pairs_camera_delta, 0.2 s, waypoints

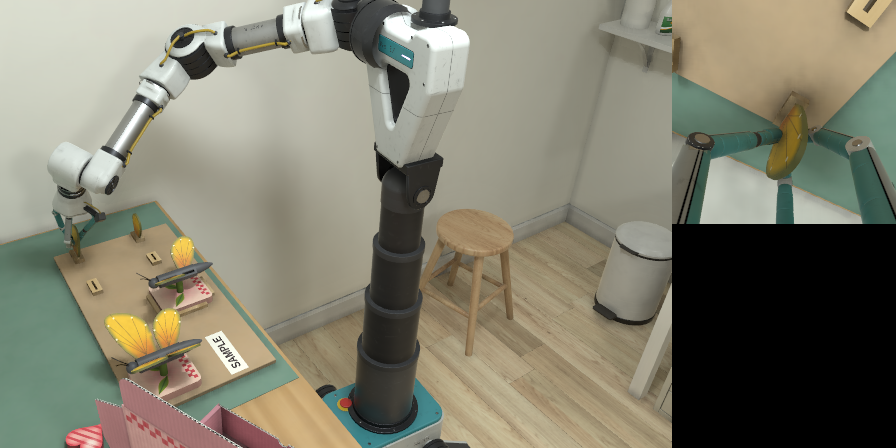R -653 39 1631, -29 58 76, -83 25 -50, 0, tips 0 -8 199, 4 4 199, -4 4 199. Base. Camera 1027, 4 -83 -55

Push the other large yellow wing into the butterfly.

position x=+1 y=-13 z=-8 grip=+24 thumb thumb_x=+0 thumb_y=+19 thumb_z=-7 index index_x=-22 index_y=-14 index_z=-12 middle middle_x=+23 middle_y=-15 middle_z=-12 | base forward=+0 left=-1 turn_left=+0.0
